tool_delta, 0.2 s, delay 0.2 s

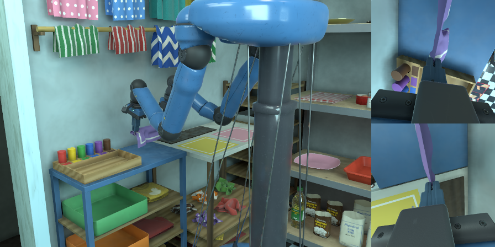R -119 446 1841, -26 96 11, -71 -27 66, 2. L -254 445 1696, -14 96 24, 71 27 -66, 2. Base. Camera 1323, 0 24 97, 100 1 0

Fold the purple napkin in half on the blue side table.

R500502499501500500498 L500498498500500500501 B500500500
